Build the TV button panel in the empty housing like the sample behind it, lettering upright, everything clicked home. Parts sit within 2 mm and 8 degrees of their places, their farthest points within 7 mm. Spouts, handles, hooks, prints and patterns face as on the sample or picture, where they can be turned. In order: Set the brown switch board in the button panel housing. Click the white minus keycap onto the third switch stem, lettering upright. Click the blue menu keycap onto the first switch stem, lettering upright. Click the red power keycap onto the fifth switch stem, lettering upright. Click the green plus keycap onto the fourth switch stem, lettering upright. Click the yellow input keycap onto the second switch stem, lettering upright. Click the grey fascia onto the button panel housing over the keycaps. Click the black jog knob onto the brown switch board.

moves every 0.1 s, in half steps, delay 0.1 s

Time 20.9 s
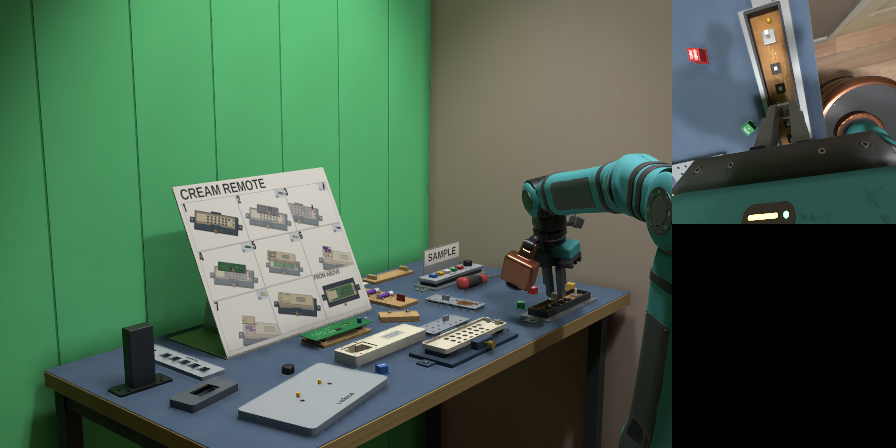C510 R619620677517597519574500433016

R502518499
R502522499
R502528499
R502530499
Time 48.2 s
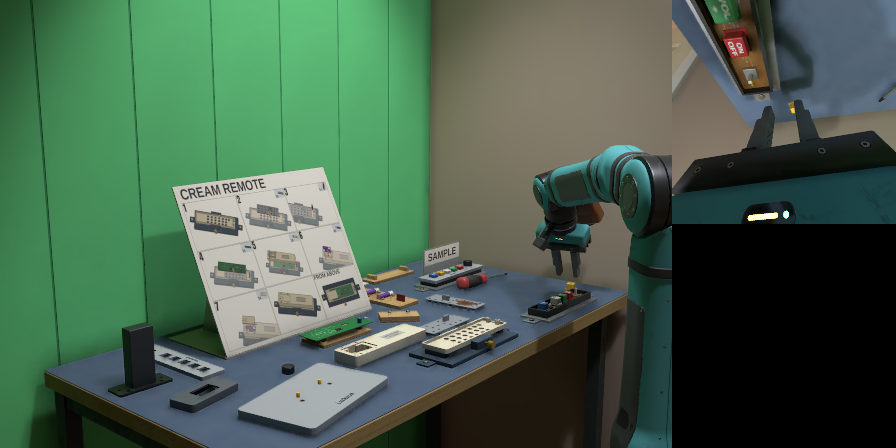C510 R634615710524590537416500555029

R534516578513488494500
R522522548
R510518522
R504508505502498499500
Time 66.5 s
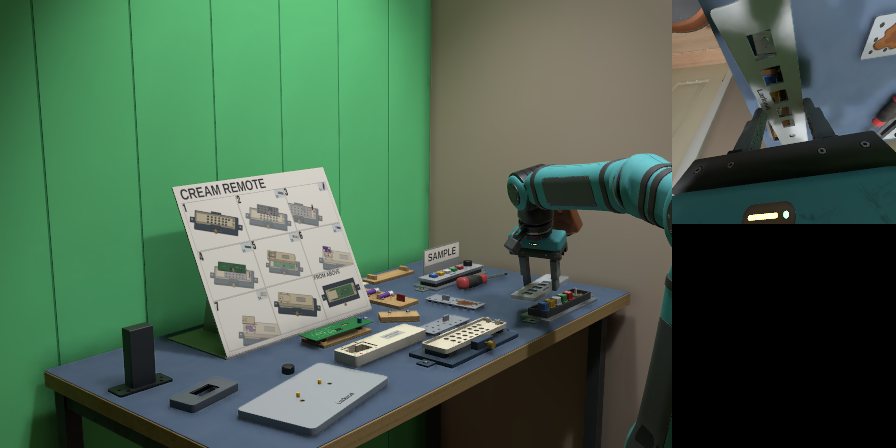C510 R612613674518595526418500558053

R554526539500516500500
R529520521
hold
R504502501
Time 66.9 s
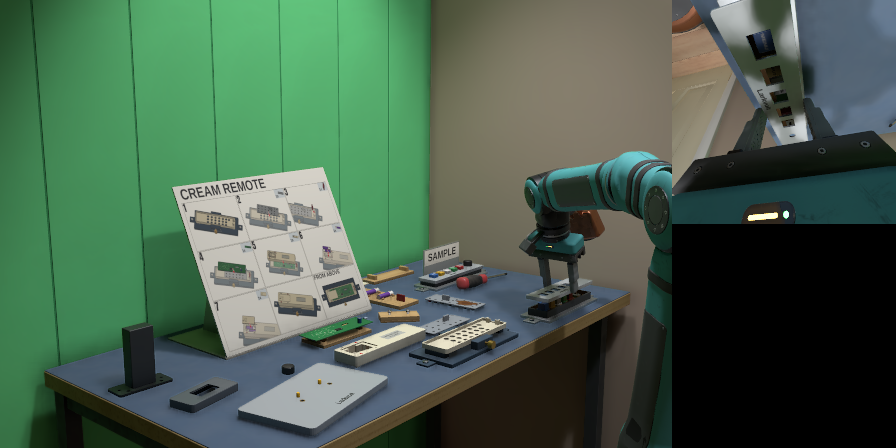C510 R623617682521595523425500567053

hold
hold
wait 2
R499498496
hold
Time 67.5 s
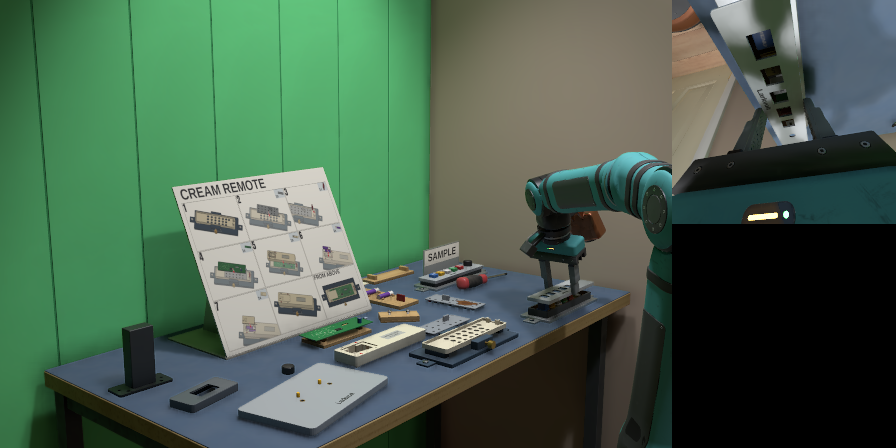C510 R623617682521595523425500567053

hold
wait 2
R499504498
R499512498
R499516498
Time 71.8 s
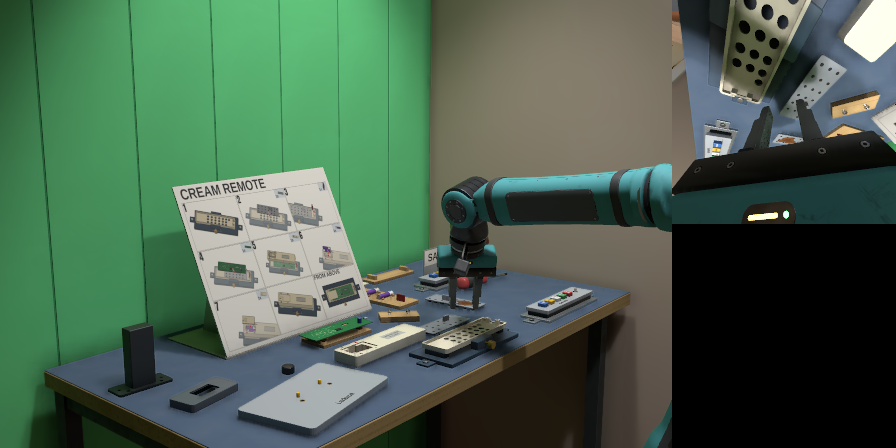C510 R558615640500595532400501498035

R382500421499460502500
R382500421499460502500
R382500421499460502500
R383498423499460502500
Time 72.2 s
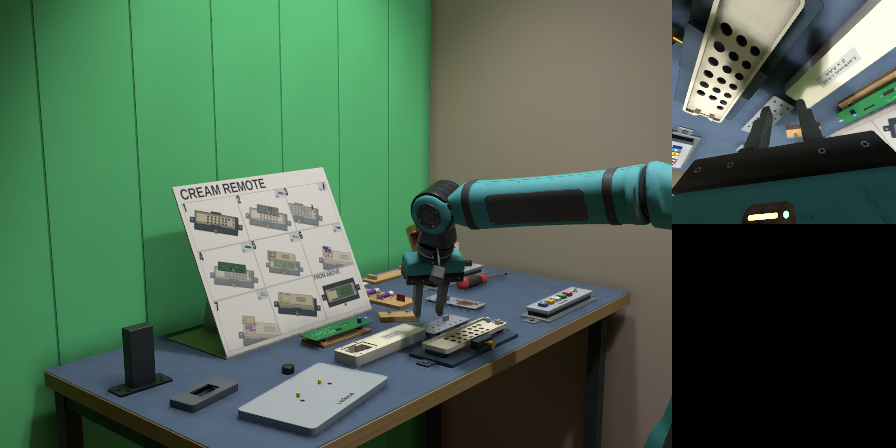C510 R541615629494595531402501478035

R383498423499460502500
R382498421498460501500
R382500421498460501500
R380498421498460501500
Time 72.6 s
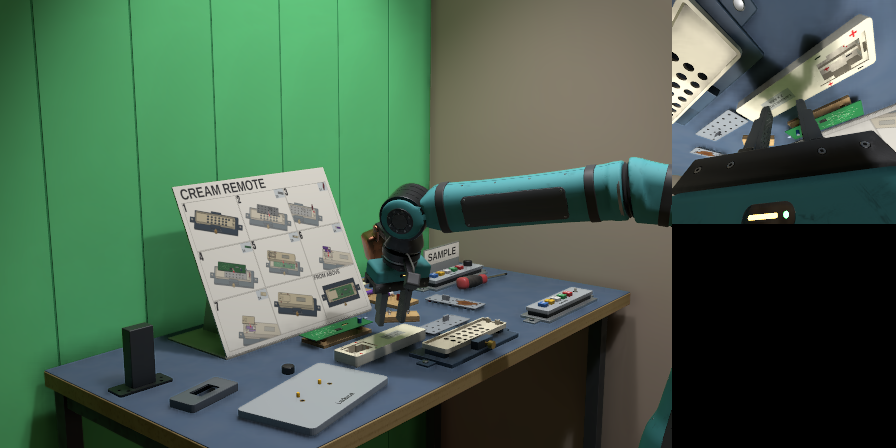C510 R522615617487595529410501457035

R380498421497460503500
R380498421497460503500
R383500423498460501500
R383502423498460501500
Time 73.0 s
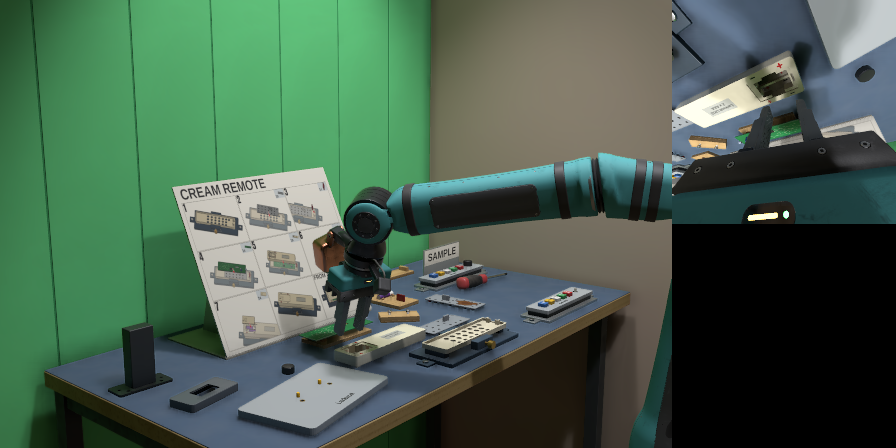C510 R500615603481595524424501435035

R388508425498462501500
R398514431499464502500
R425524448499474502500
R452530468499484502500
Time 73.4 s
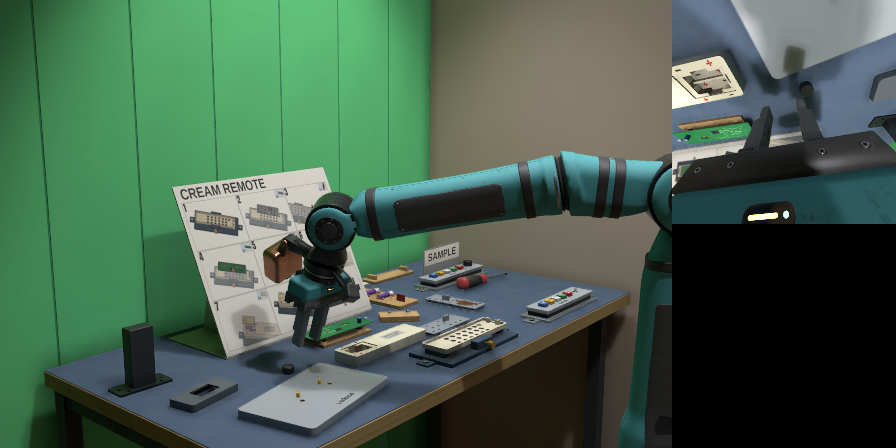C510 R482616591477595519439501421035

R477524484498492501500
hold
hold
hold
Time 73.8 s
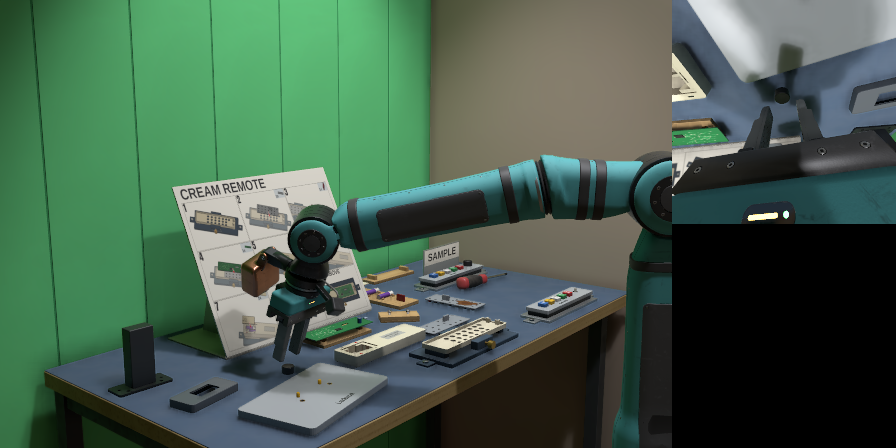C510 R477620588476595517443500418035

hold
hold
R502498501
R505498503
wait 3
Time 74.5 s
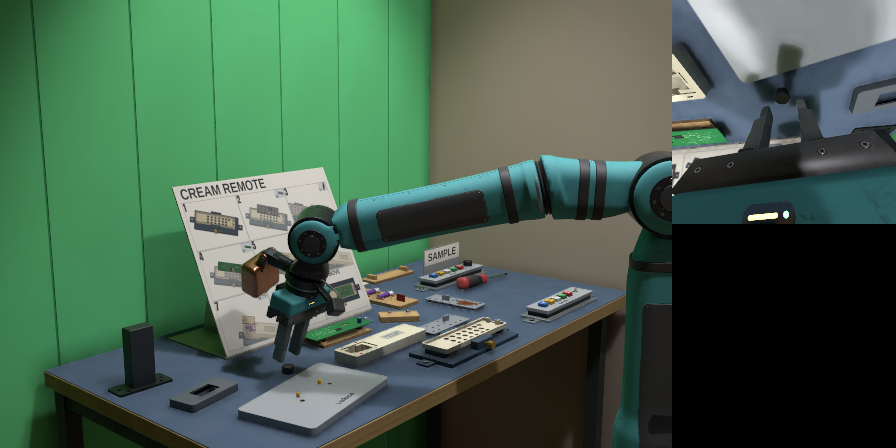C510 R477620588475595517443500418035

hold
R502512499
R502526499
R502536499
R502530499
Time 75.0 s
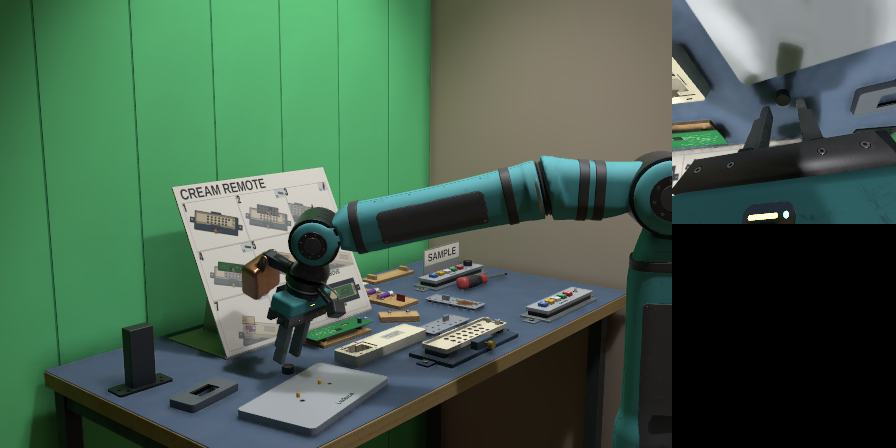C510 R477622588475595517443500418035

R502518499
R504508499
hold
R504498499501500502466
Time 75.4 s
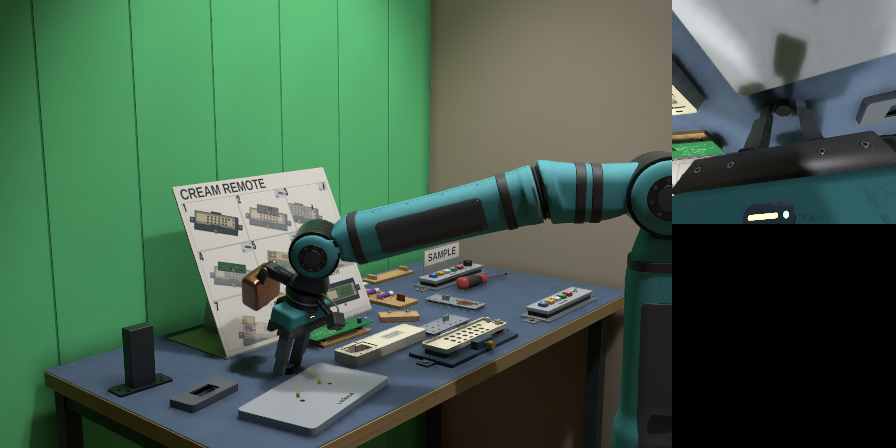C510 R478626588475595517443500418035

hold
hold
R502496501500500500500
R501494502
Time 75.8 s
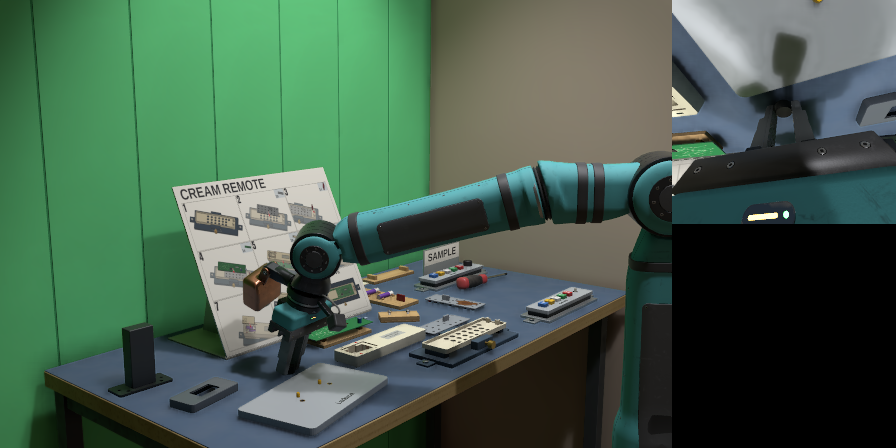C510 R478627588475595517443500418022

R502478501
R507458504
R530436519500506500500
R558428538500510500500
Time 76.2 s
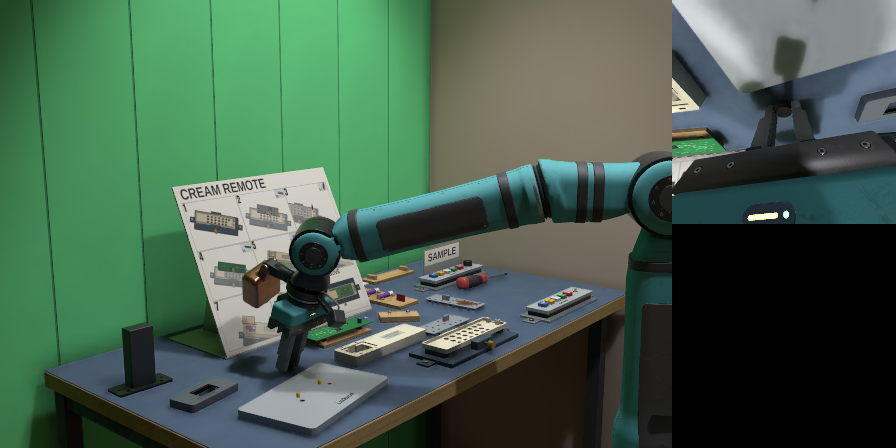C510 R478623588475595517443500418022

R589442558500514500500
R607464572500514500500
R618484579500514500500
R621494583502514499500
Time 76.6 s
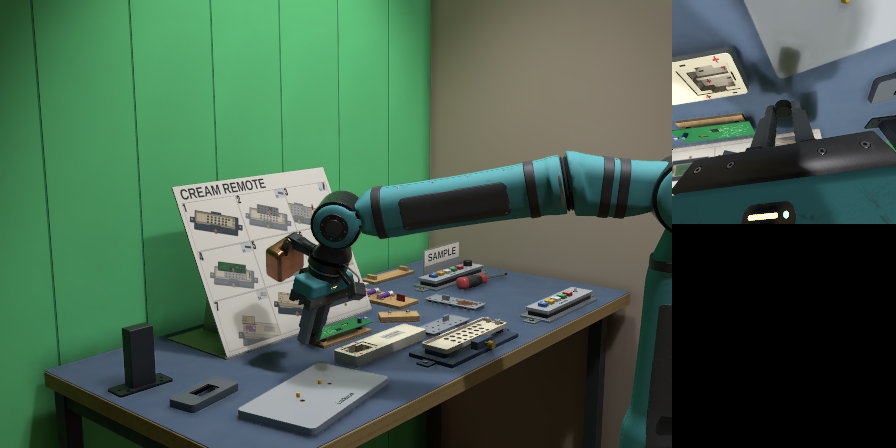C510 R489615596476595518438499421022

R621498583502516499500
R621500583502516499500
R620498581502516499500
R620498581501516498500
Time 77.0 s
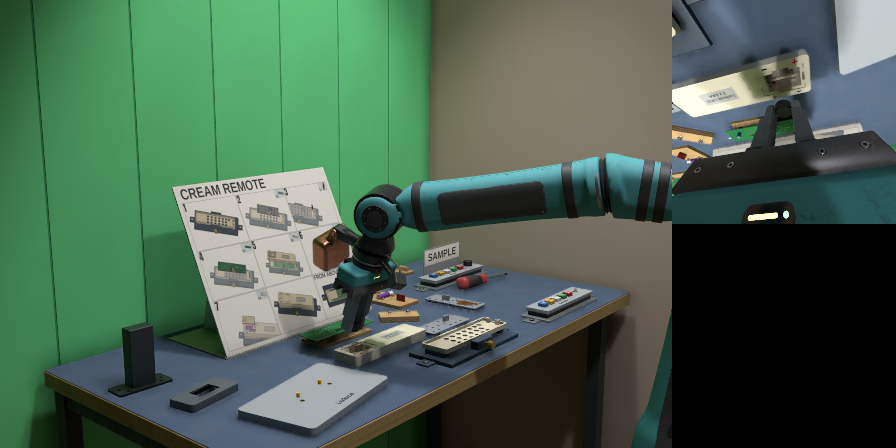C510 R511614611477595520431499428022

R620498581501516498500
R621500583501516498500
R621500583502514499500
R623500582502514499500
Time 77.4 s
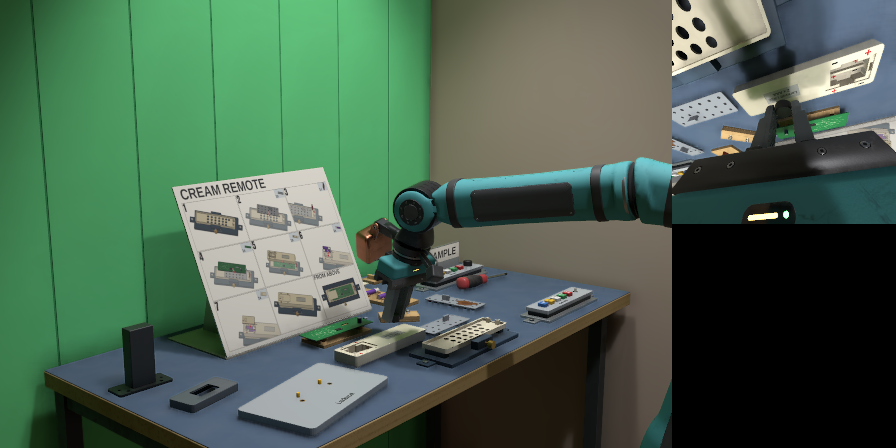C510 R531614625480595522425499434022

R623498582502514499500
R621498583501516498500
R621500583501516498500
R620500581501516498500
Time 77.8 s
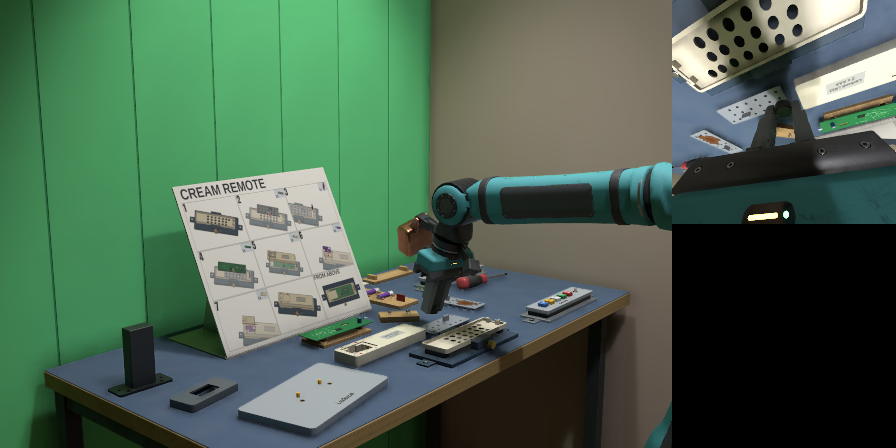C510 R548614636481595524421499439022

R623500582501516498500
R623498582501516498500
R621498583499516498500
R621498583500516500500
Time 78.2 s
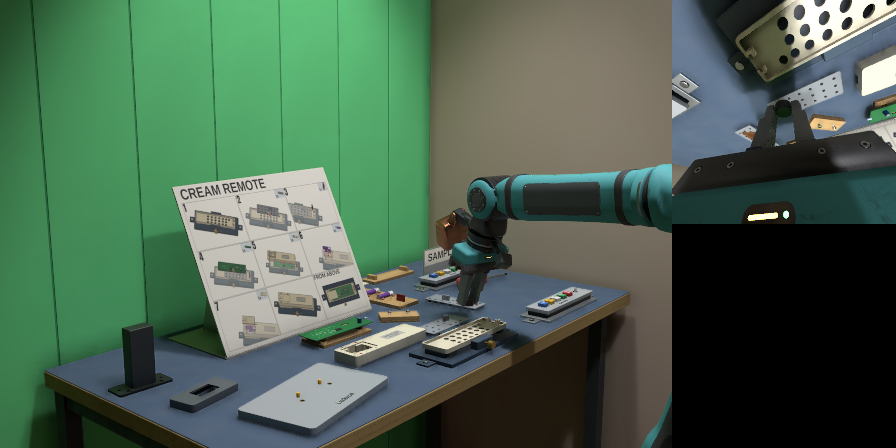C510 R568614650483595525415499447022

R621500583502516499500
R621500585501516498500
R621500583501514498500
R621500585501514498500
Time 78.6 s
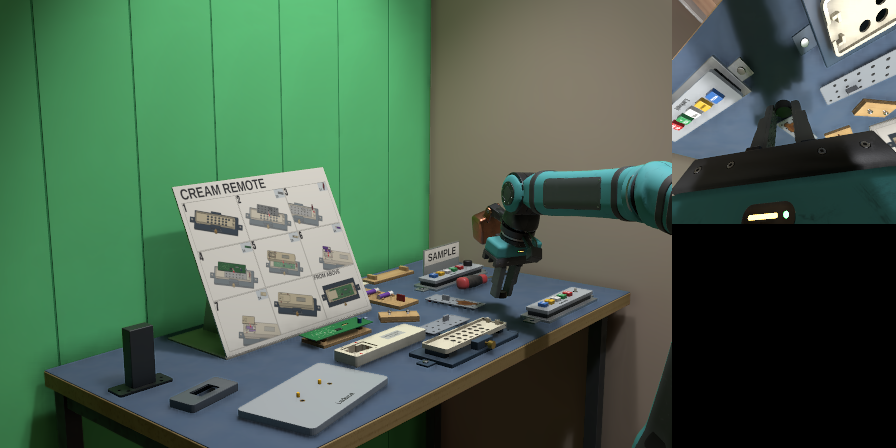C510 R588614663485595527411499454022

R623498582501516498500
R623498582501516498500
R623500582499516498500
R621500583500516500500
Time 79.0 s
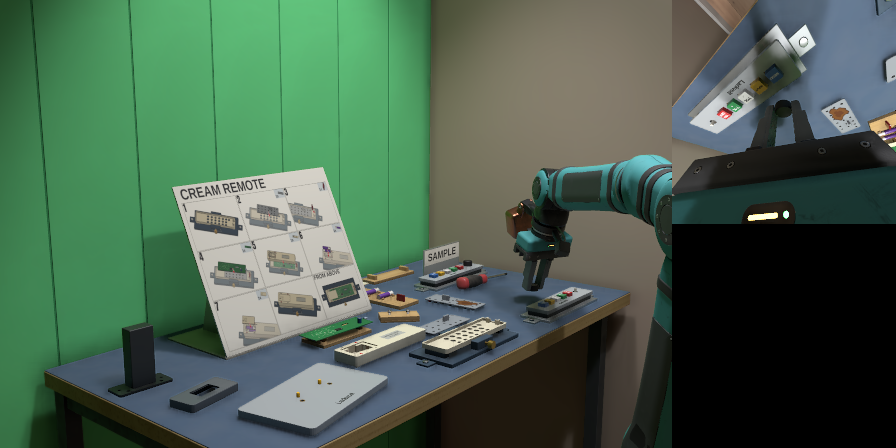C510 R607614677488595528407499462022

R618502579500514500500
R608502574501514498500
R585510559501510498500
R561514541
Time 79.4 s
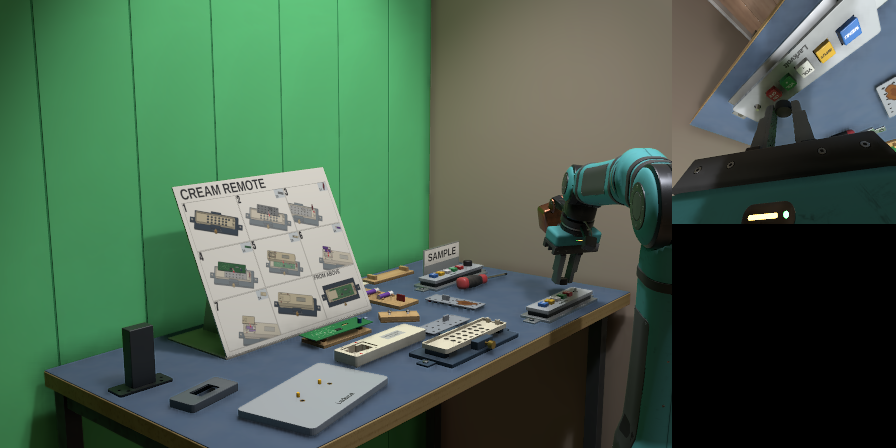C510 R629614691490595529404499471022

R533514522
hold
R504500501
hold
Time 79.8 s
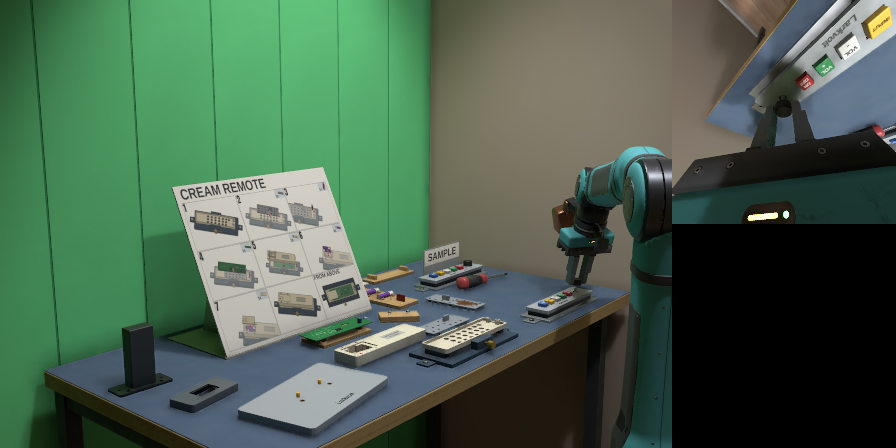C510 R634616695492595529404500472022

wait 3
R499498496
hold
hold
R499502496500508500500
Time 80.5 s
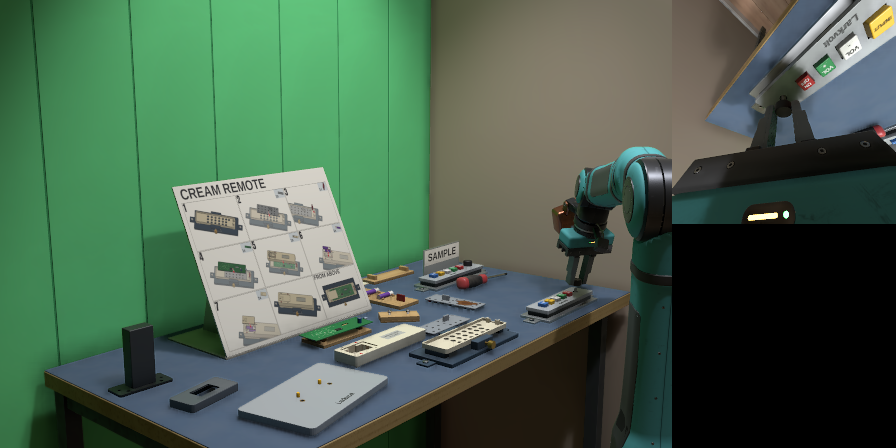C510 R634617695492595529404500473022

R497508497498516501500
R497512497498522501500
R499514498500526500500
R501510498500532500500
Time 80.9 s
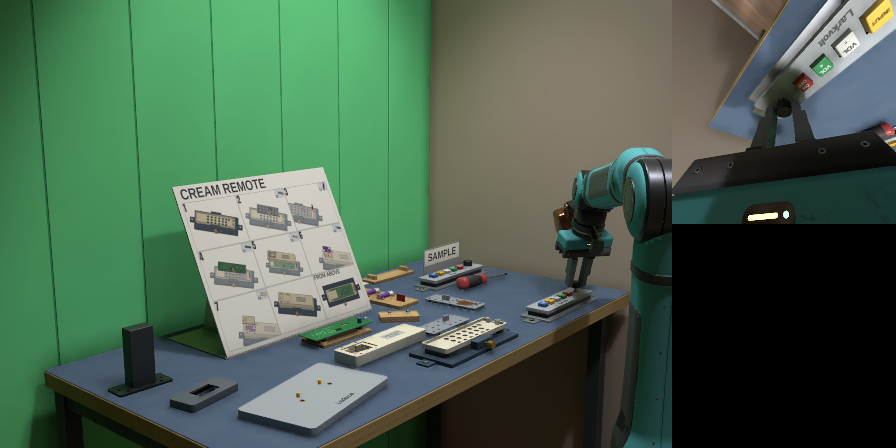C510 R634619695495596529401500483022

R501506498502542499500
R501504498500548500500
R501500498500550500500
R501496498500550500500
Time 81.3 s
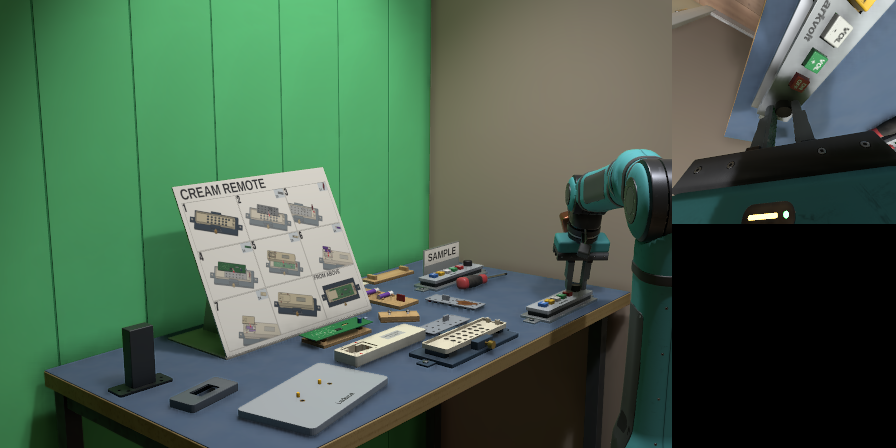C510 R634620695502596530400500508022

R501496498500550500500
R501496498500550500500
R499498498500494500500
hold
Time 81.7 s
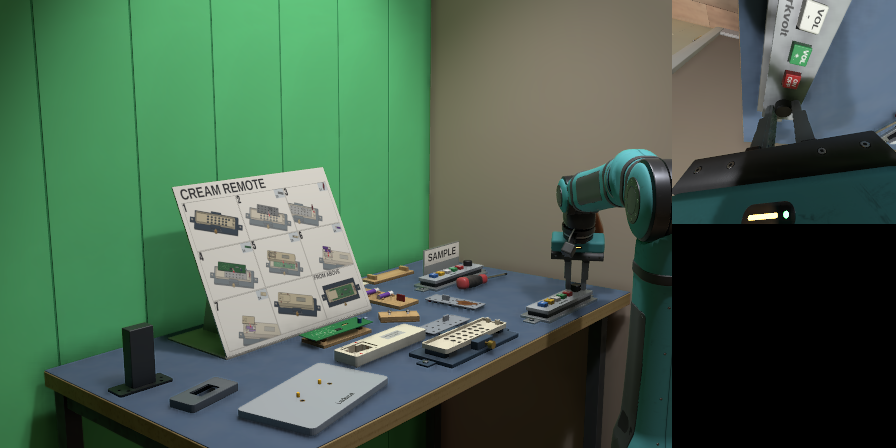C510 R634620695509595528404500529022

hold
hold
hold
R501498496500484500500
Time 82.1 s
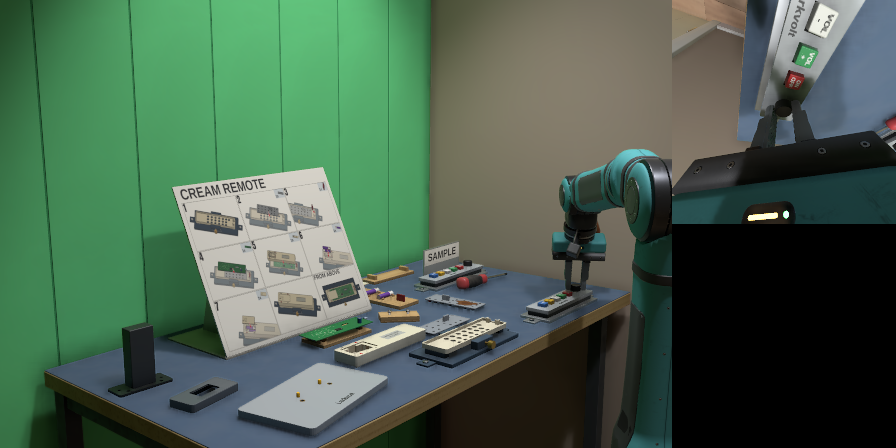C510 R634620695506595529402500518022

R501500496501472502500
R501506496501472502500
R501512496
R499520498500494500500
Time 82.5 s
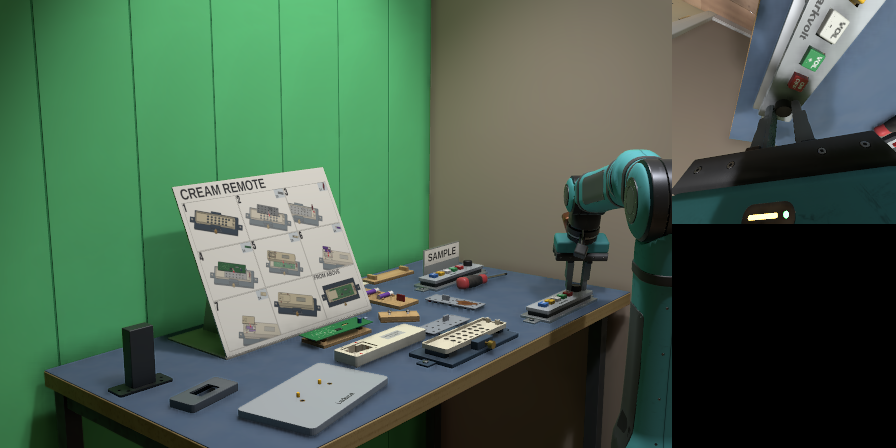C510 R634620695501595530400499505022

R499528498
hold
hold
hold
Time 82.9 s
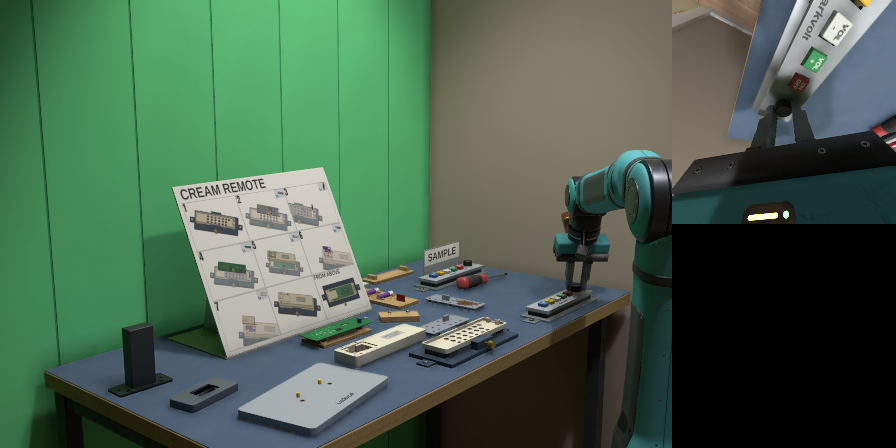C510 R634620695501595531400500504022

R500534500
R500538500
R500542500
R500544500
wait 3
R499522498
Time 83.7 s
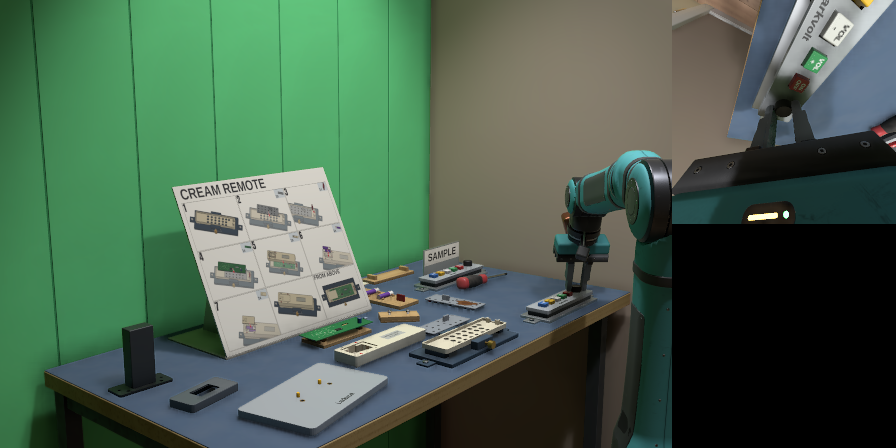C510 R634620695501595532400500504022

R501502496494500500510
R501498496496500501506
R501492496498500501500
hold
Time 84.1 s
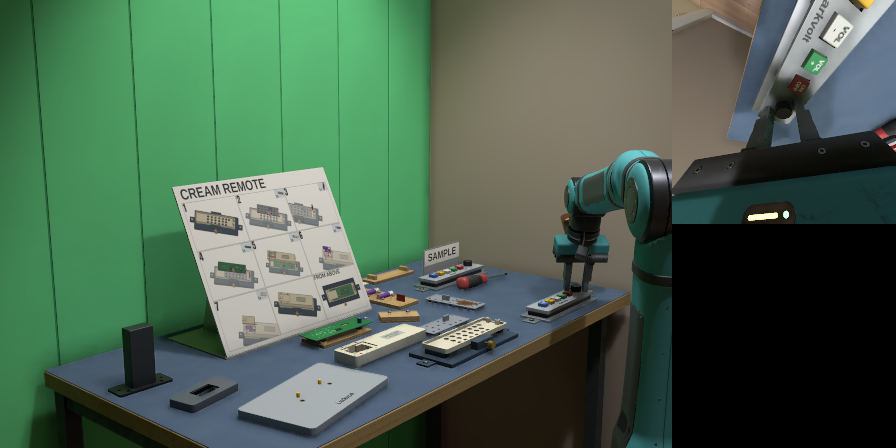C510 R634621695501595530400500504028

R501490496
R499480498
R500462494500500500540
R498434480502500499540
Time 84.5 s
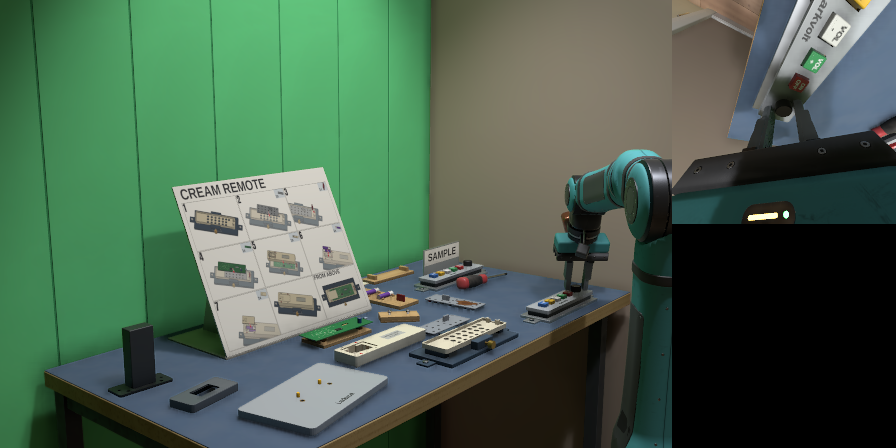C510 R634618695501595530400500504037

R497414461504500499533
R498400449504502501500
R497402445504502501500
R499420452
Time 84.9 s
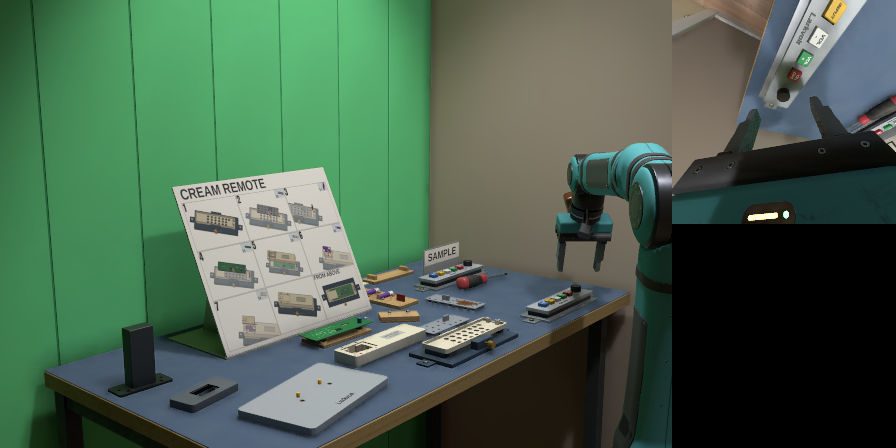C510 R634604688501595532400500505070

R499442465502502499500
R500466479
hold
hold
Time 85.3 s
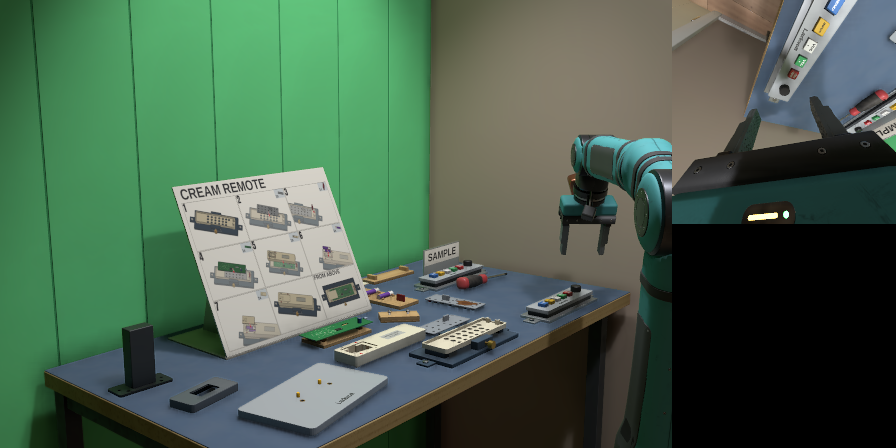C510 R634596684502595533400500506070

hold
hold
hold
hold
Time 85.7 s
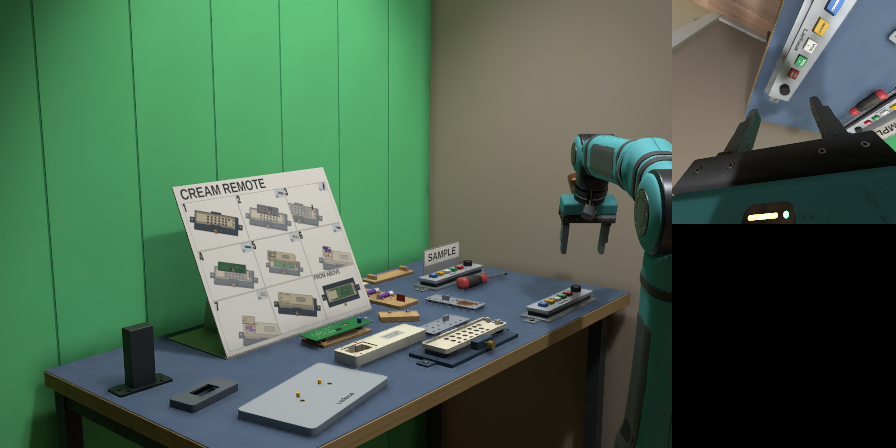C510 R634596684502595532400500506070

hold
hold
hold
hold
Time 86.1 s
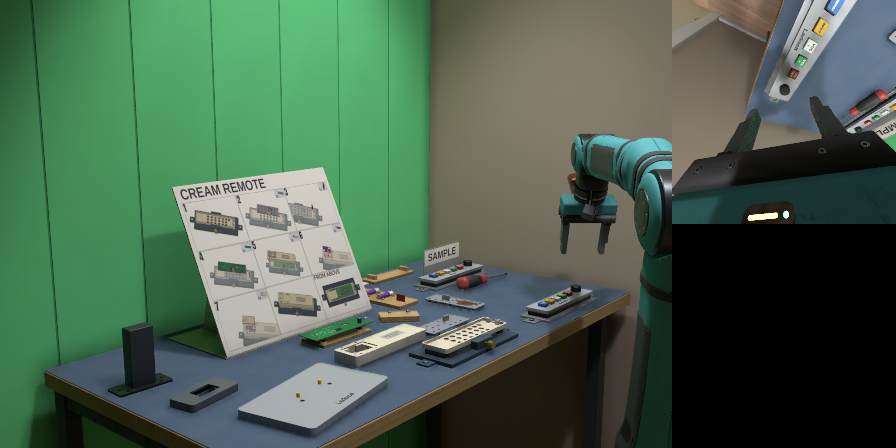C510 R634596684502595532400500506070

done
